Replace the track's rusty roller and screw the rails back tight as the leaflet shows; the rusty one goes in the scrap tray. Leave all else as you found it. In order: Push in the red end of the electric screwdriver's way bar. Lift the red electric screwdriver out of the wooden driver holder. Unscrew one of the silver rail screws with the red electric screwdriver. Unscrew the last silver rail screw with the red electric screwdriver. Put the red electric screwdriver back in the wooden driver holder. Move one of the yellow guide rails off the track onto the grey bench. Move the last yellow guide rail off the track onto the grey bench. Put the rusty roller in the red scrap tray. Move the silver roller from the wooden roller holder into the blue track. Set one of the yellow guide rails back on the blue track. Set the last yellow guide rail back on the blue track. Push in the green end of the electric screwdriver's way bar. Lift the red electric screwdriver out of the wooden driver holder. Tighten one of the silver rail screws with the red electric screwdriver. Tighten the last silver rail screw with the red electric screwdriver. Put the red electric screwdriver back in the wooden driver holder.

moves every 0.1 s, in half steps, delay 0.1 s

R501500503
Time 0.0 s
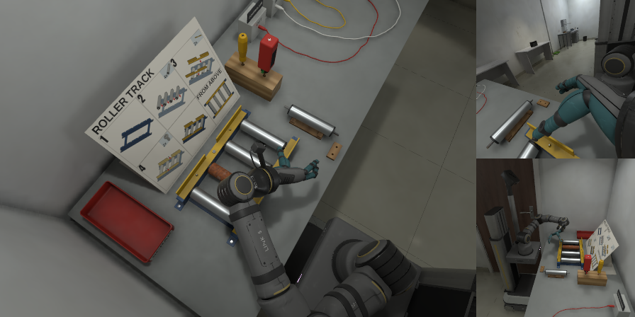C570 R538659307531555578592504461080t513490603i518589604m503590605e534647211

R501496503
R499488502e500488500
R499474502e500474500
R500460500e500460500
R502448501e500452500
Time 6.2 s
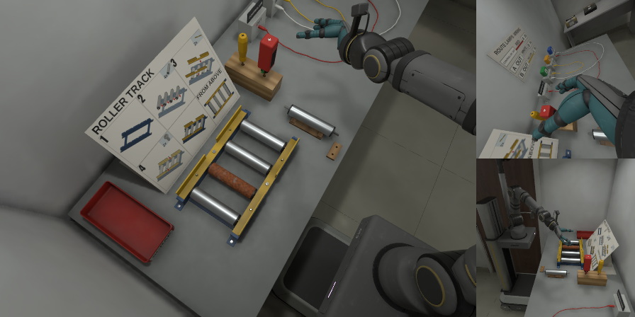C570 R542619369418536545557534575080t513490603i518589604m503590605e592565257

R518666531517492462500e453552578
R517644517517492462500e450550562
R512620507516490465500e453546548
R511596500514492469500
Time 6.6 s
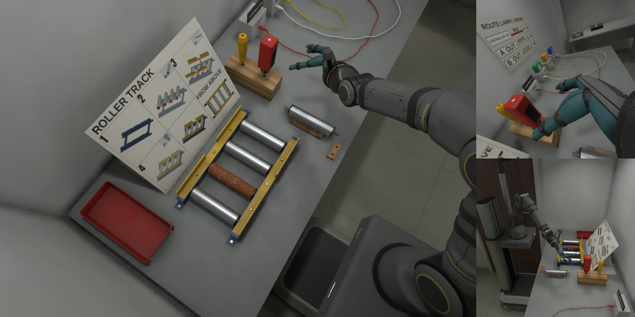C570 R544648374426550545558514581080t513490603i518589604m503590605e584573272

R510572497511492476500
R505548498508494484500
R503526499
R501510498501500496500
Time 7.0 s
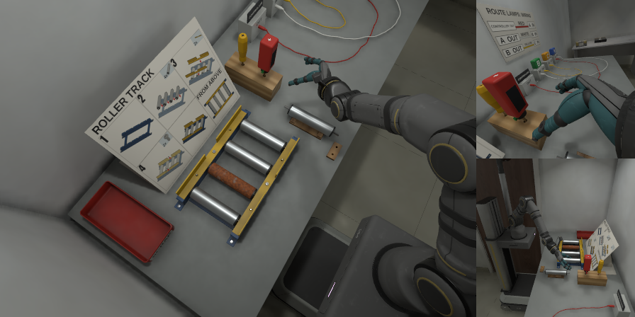C570 R546660374431557545555501584080t513490603i518589604m503590605e578579277

hold
hold
hold
R487510510t500502501i500498501m500497500
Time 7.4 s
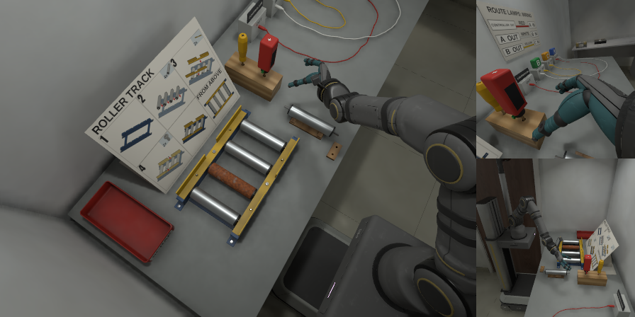C570 R546661374431557545555500584080t513490603i518589604m503590605e577580278

R473522520t500505501i500495501m500495500
R454538531m500495500
R443550538t500503501i500499500m500499500
R437550540t500509501i500496501m500498500
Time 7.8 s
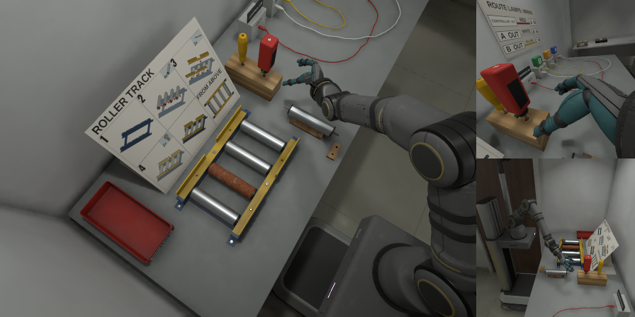C570 R540666378431557545555500584078t513494604i518584605m503585605e573586282

R440544539t500501500i500499500
R443532538t500505501i500496501m500498500
R444524534t500497499i500501499
R452516524
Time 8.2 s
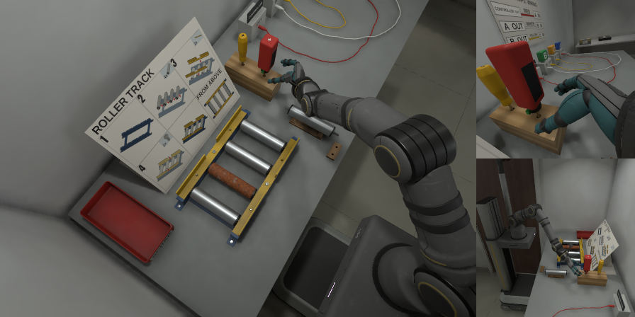C570 R531672385431557545555500584071t513499605i518582606m503583605e567594285

R461510513t500497499
R472506496i500501500
R478502485
R481498478
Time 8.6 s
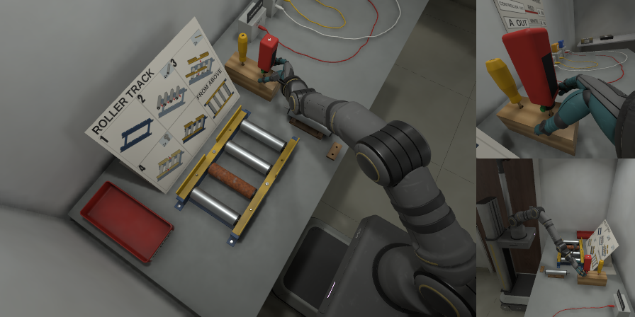C570 R524674386431557545555500584074t513496604i518583605m503583605e563600285

R485498477
R489500483i500497501
Ri500495501
hold
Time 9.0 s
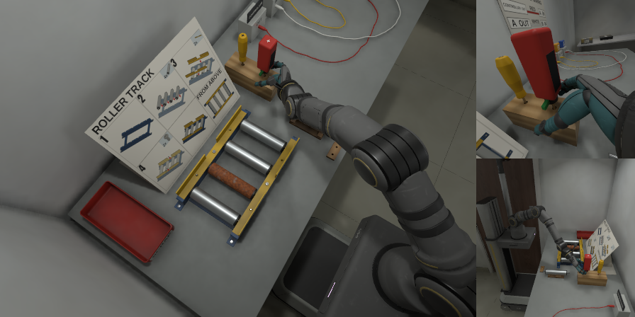C570 R522674383432557545555500583076t513496604i518586605m503583605e560599283

Ri500495501
hold
R498498499t500504500m500497500
R503490510498502499500t500506500i500497501m500495500
R509480521498506499500m500495500
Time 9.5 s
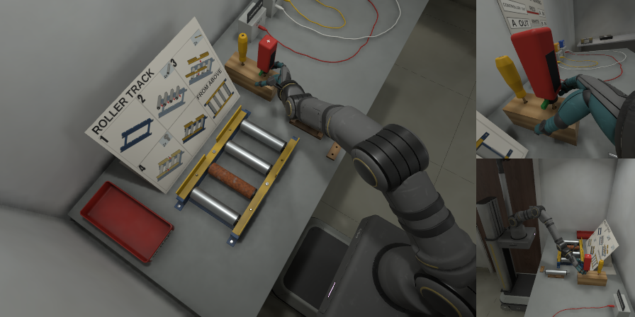C570 R522674383432557545555500583073t513498604i517585605m504582605e560599283

R508462524t500503501i501496501m500499500
R505450519t500514500i500488501m500495500
R501446513t501525498i500481500m500492499
R498452510t500498499i500499499m500499500
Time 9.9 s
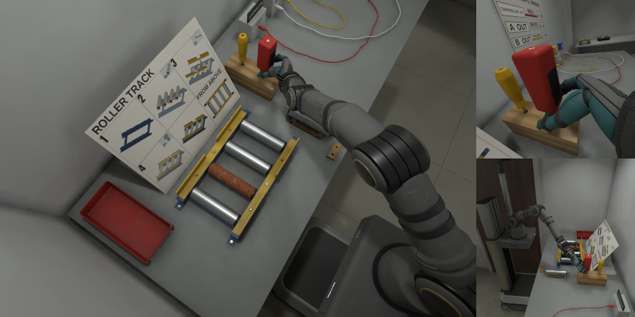C570 R523668387433558546557501582055t513508605i517575606m504577605e560598282

R498468506i500505499
Rt500484500i500508499
Rt500493500i500503500m500501500
Rt500498500
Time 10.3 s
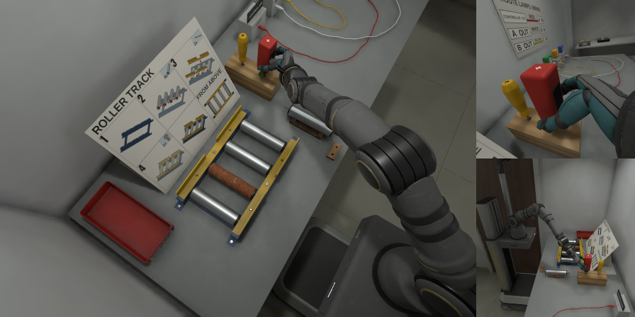C570 R523663388433558546557501582061t513502604i517576605m504577605e560595281

hold
Rt500503500i500498500m500497500
Rt500505500i500496500m500495500
Rt500505500m500495500
Rt500505500i500496500m500495500
Rt500505500i500496500m500496500
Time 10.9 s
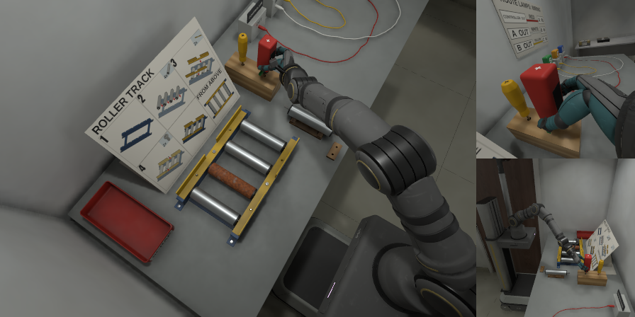C570 R523663388433558547557501582054t513506604i517574606m504572605e560595281

Ri500496500
Rt500504500
Rt500513498i500492499m500495499
Rt499500500i500499500m499500500
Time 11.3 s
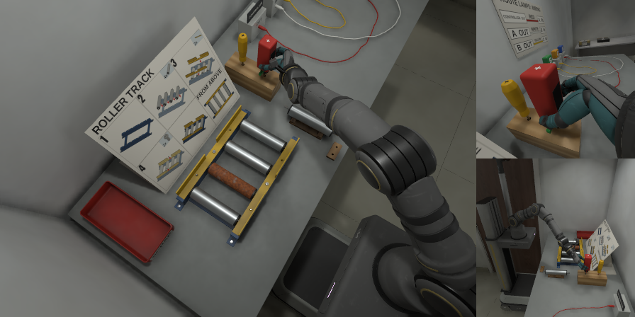C570 R523663388433558547557501582045t513511604i517569605m504569605e560595281

Rt500497500m500501500
Rt500494500
Rt500497500
hold
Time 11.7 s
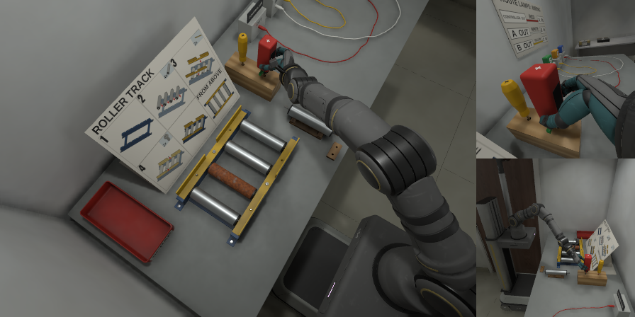C570 R523663388433558547557501582045t513510604i517568605m503569605e560595281

hold
Rt501511500i500489500m500492500
hold
Ri500488499m500493500
Rt501512500i500485498m500490499
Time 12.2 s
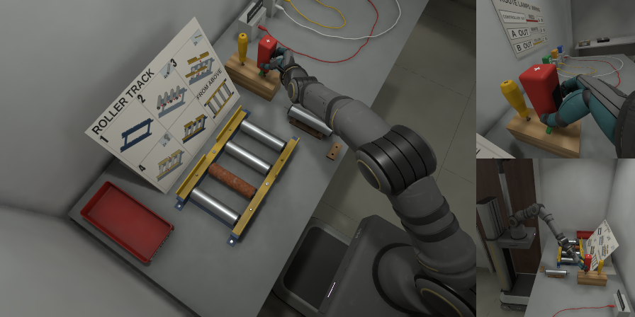C570 R523663388433558547557500582038t513514605i518564606m504565606e560595281

Rt502516499m500489498
hold
Rm500491498
hold
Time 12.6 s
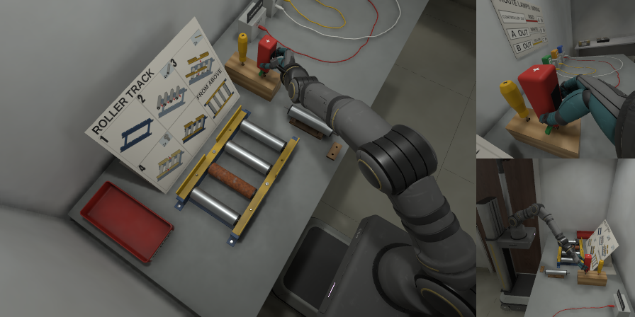C570 R523663388433558547557500582037t514513606i518563606m503563606e560595281

Ri500487497
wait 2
R496478499
R496454499
R496422499502500501500
R495392496
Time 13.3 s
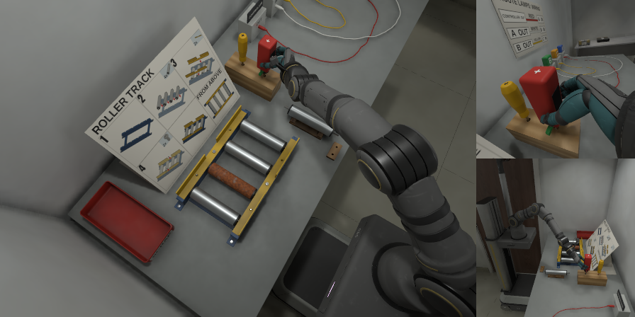C570 R523661388433559546557501582037t511513606i518563606m503563607e560594280

R489394479502504501500
R478414462500508500500
R458446430498516499500
R442470405499522502500
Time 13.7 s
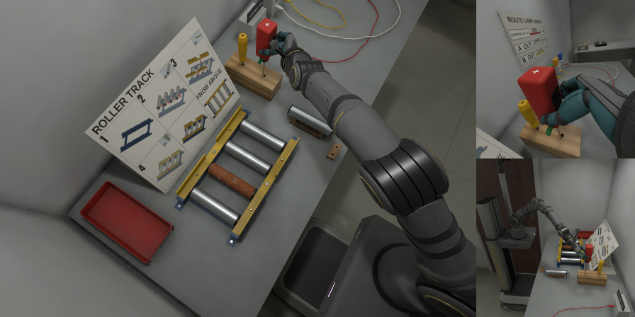C570 R521644384434558548559500580037t512512606i519562606m503562606e557588272

R431484390501526503500e382576345
R425484383504526501500e399600345
R425484383502526501500e425612355
R426488381502528501500e449616371
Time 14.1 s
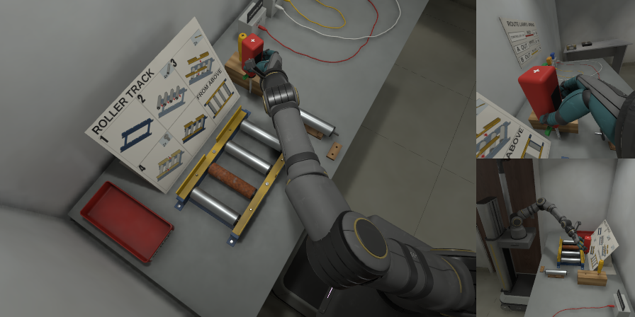C570 R508642364443558558572502570037t513512606i519562606m503562606e535602242

R426490381502528501500e471608392
R428494382502528501500
R428496382502528501500
R429498385502526501500
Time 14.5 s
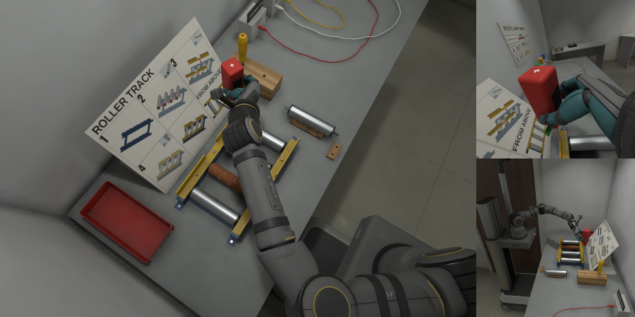C570 R496641344452557566582502557037t513512606i519562606m503562606e531618225

R435498391502524501500
R441498402499522502500
R453506422499520502500
R463516441500516500500
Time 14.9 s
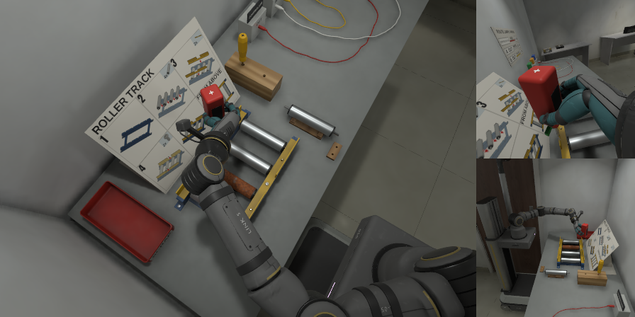C570 R486641328460557572588503547037t513512606i519562606m503562606e532623221

R478526464
R489530483
R498526495
R502518501
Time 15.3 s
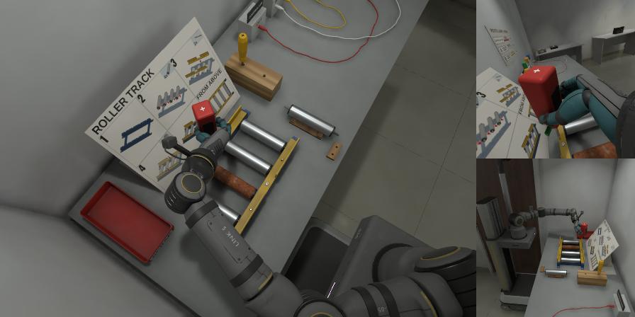C570 R482645322464557574591502542037t513512606i519562606m503562606e532627220

R502508501
hold
hold
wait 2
R502498501
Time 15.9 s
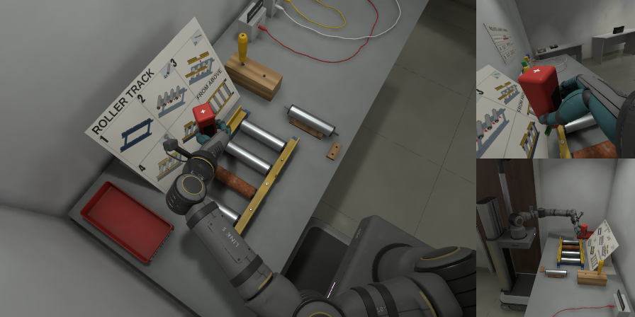C570 R482647322464557574591502542037t513512606i519562606m503562606e532628220

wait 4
R503496503
hold
hold
R502498501
hold
hold
R506510500
R509522499
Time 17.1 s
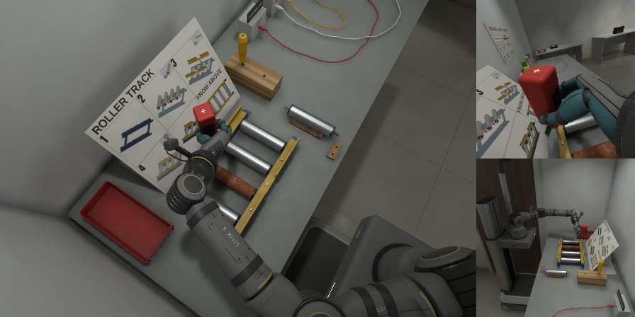C570 R482647322464557574591502542037t513512606i519562606m503562606e532628220

R509528499
R506524500
R504520501
R502518501
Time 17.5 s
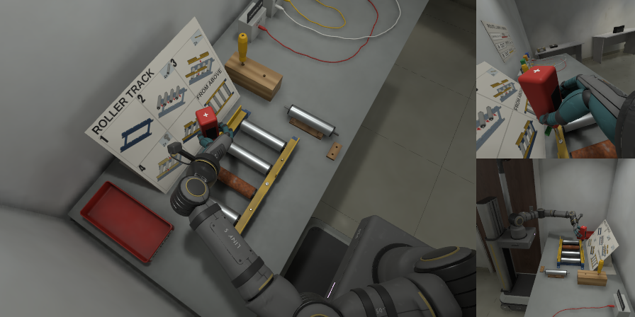C570 R483651322464557574591502542037t513512606i519562606m503562606e532630219

R502518501
R502520501
hold
hold
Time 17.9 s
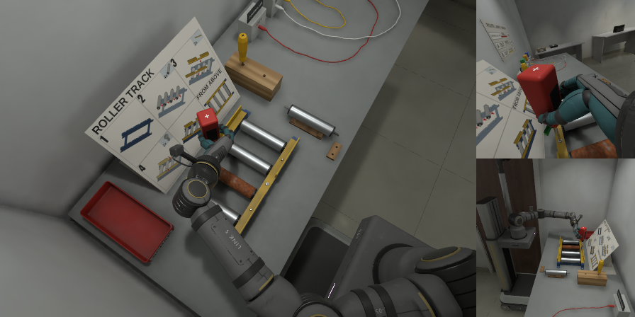C570 R484653322464556574591502542037t516512606i519561606m504561606e532631219

hold
hold
hold
hold
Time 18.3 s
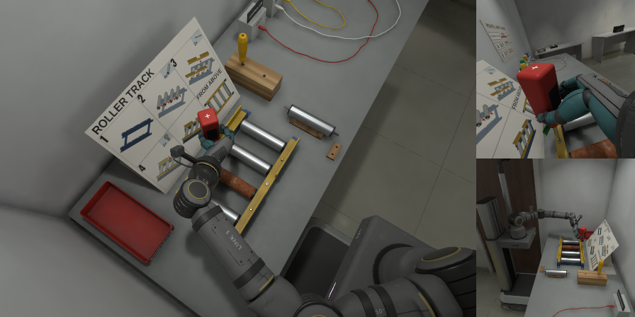C570 R484653321464556575591502542037t517512606i520561606m504561606e532631219

R497510503
R497504503
R497498503
R499492504e499502504
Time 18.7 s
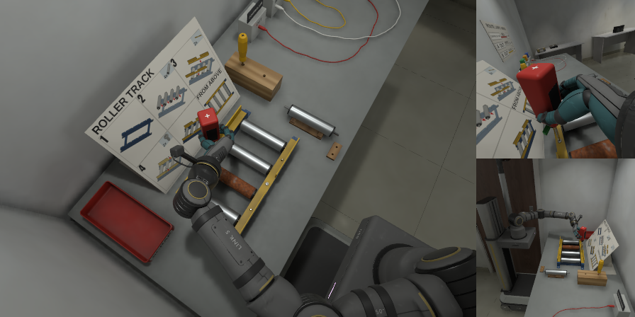C570 R484653321464556575591502542037t517512606i520561606m504561606e532631219

R499486502e499500502
R499480502e500492500
R501476503e500490500
R502478501e497488503
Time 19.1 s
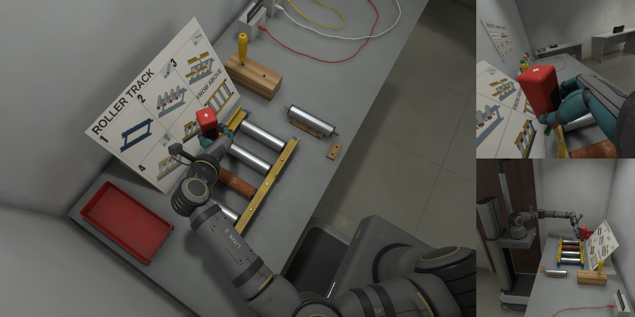C570 R483651322464557574591502542037t514512606i519561606m503562606e532631219

R502484501
R502488501
hold
hold
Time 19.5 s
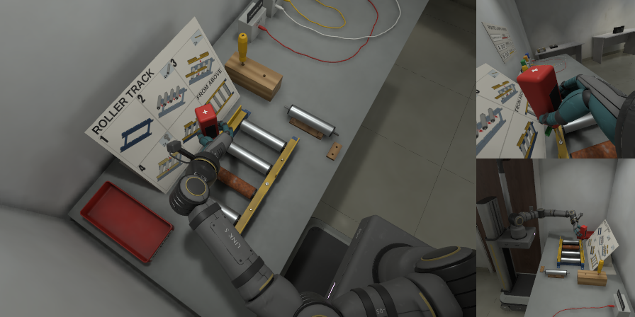C570 R483649322464557574591502542037t514512606i519561606m503562606e532629219

hold
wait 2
R500508506
R500516511
R500520511
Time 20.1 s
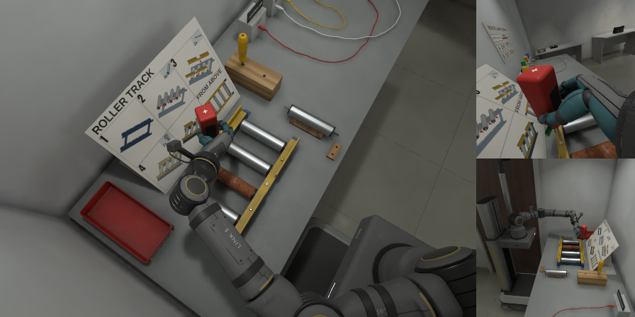C570 R483649322464557574591502542037t514512606i519561606m503562606e532629220

R499518508
R501516503
R501516503
R502516501
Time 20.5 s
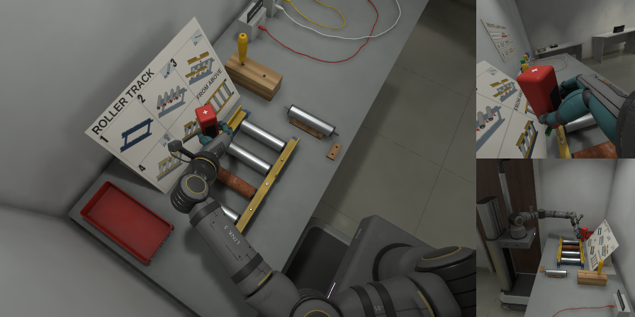C570 R483652323464557574591502542037t514512606i519561606m503561606e532631221

R502518501
R499518502
R499516502
hold
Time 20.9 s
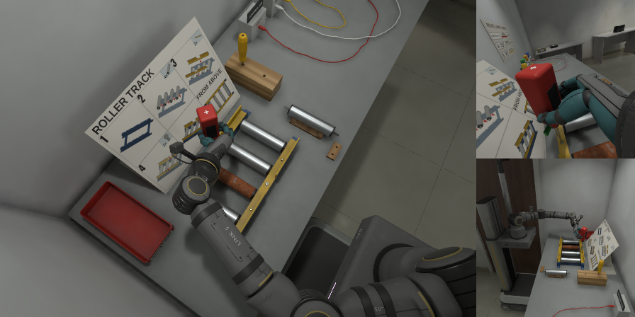C570 R483653323464556575591502542037t517512606i519561606m504561606e532631220

hold
hold
hold
hold
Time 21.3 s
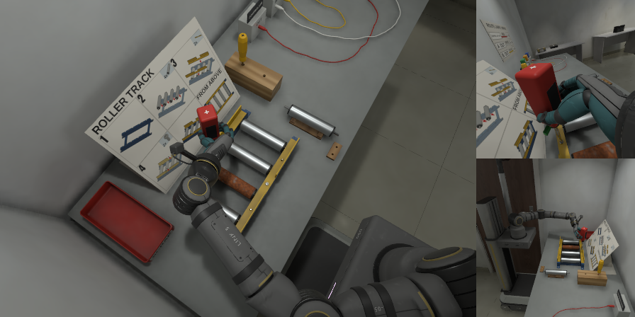C570 R483653323464556575591502542037t518512606i520561606m504561606e532632220

hold
hold
R497512503
hold
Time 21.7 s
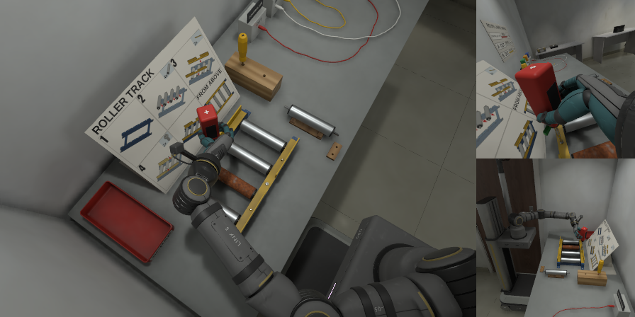C570 R484653323464556575591502542037t518512606i520561606m504561606e532632220

hold
hold
R499512502
hold
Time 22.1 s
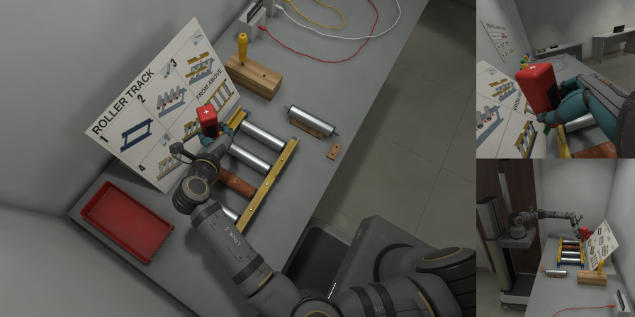C570 R483653323464556575591502542037t518512606i520561606m504561606e532631220

hold
R497512503
hold
hold
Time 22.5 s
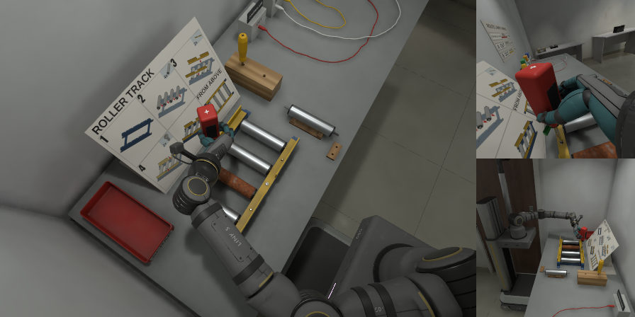C570 R484653323464556575591502542037t518512606i520561606m504561606e532631220

hold
hold
hold
hold
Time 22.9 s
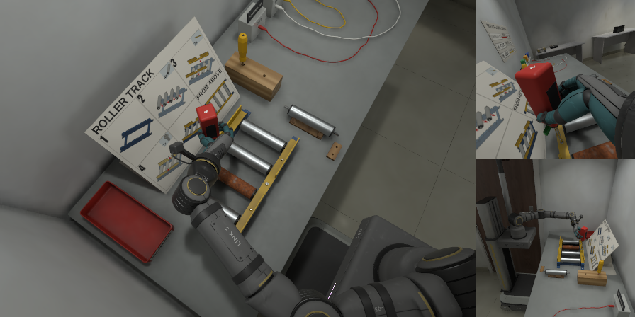C570 R483652323464556575591502542037t518512606i520561606m504561606e532631220

hold
hold
hold
hold
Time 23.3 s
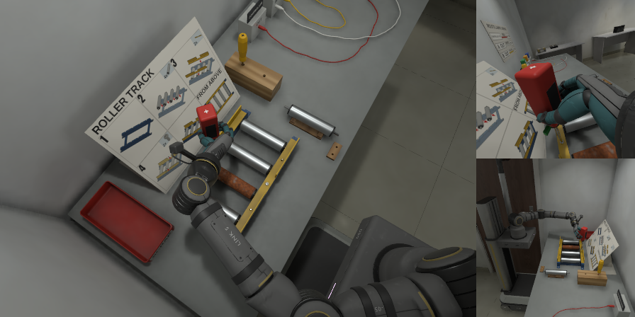C570 R483652323464556575591502542037t518512606i520561606m504561606e532631220

hold
hold
hold
hold
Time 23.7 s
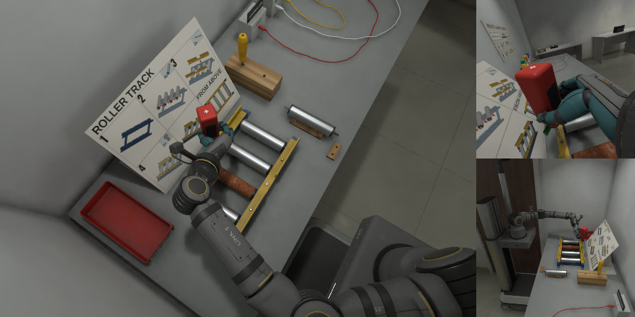C570 R483652323464556575591502542037t518512606i520561606m504561606e532631220

hold
hold
hold
hold
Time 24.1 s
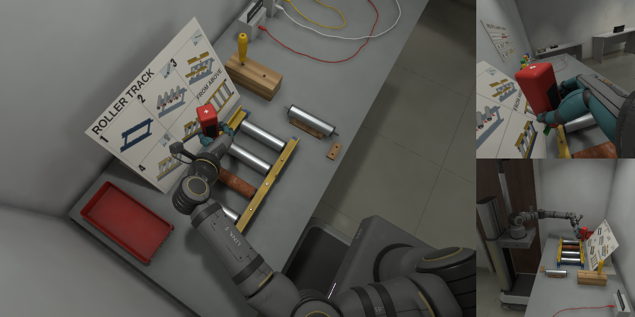C570 R483652323464556575591502542037t518512606i520561606m504561606e532631220

hold
hold
hold
hold
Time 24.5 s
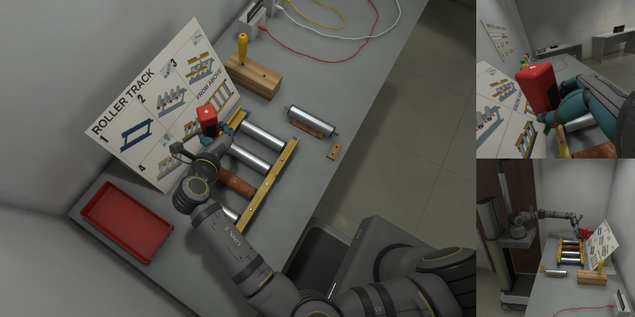C570 R483652323464556575591502542037t518512606i520561606m504561606e532631220

hold
hold
hold
hold
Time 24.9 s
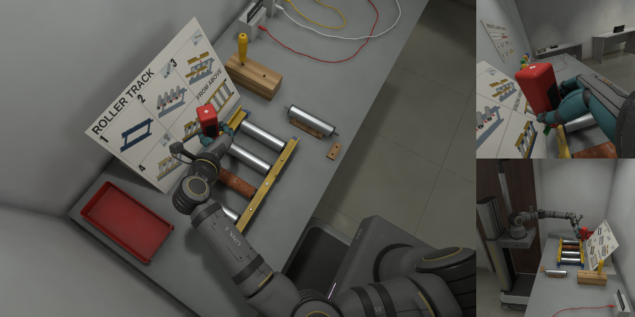C570 R483652323464556575591502542037t518512606i520561606m504561606e532631220

hold
hold
hold
hold
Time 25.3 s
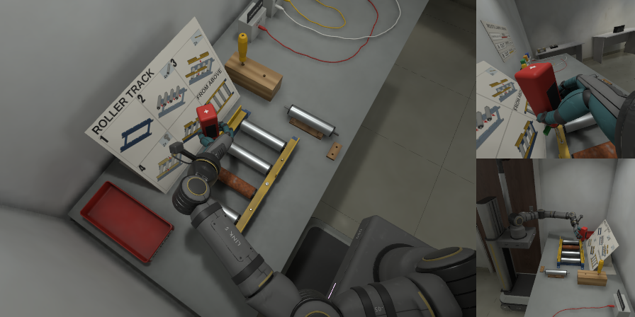C570 R483652323464556575591502542037t518512606i520561606m504561606e532631220

hold
hold
hold
hold
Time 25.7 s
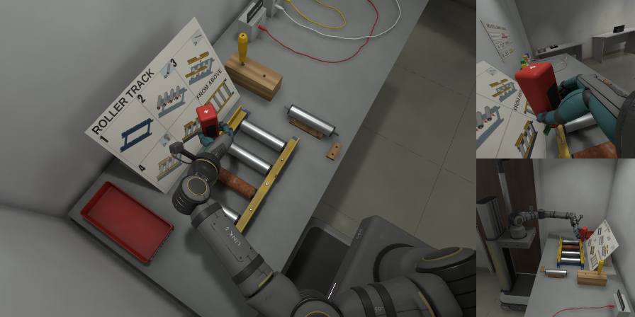C570 R483652323464556575591502542037t518512606i520561606m504561606e532631220

hold
hold
hold
hold
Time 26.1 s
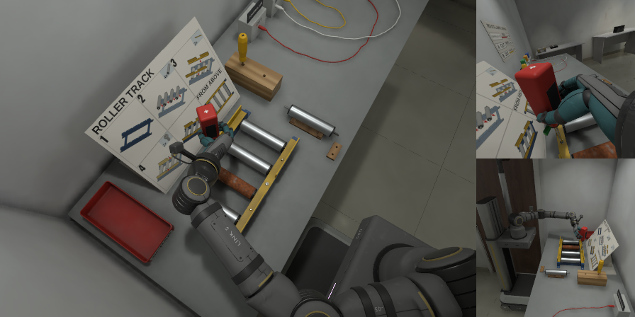C570 R483652323464556575591502542037t518512606i520561606m504561606e532631220

hold
hold
hold
hold
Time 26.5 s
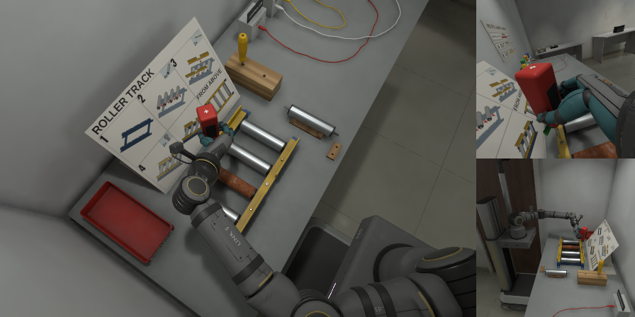C570 R483652323464556575591502542037t518512606i520561606m504561606e532631220

hold
hold
hold
hold
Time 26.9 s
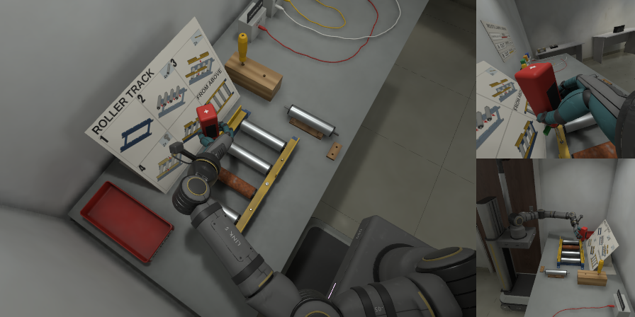C570 R483652323464556575591502542037t518512606i520561606m504561606e532631220

hold
hold
hold
hold
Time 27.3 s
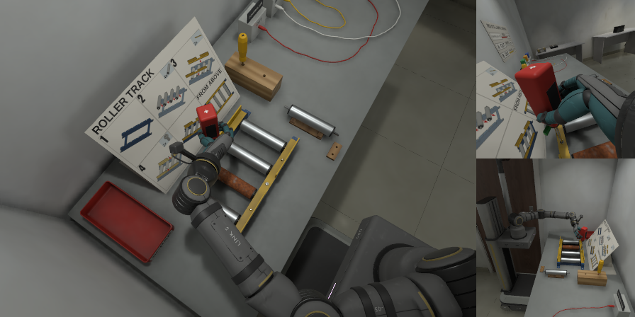C570 R483652323464556575591502542037t518512606i520561606m504561606e532631220

hold
hold
hold
hold
